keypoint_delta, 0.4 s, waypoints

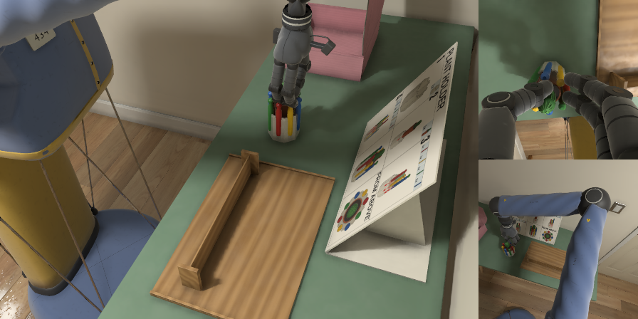R 85 664 887, -3 100 1, -52 -1 -86, 14, tips 0 -19 176, 15 18 178, -15 17 178. Camera 806, -4 70 71, 100 5 0

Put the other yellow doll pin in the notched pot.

R499458490515500526485500476t500483500i500517500m500517500
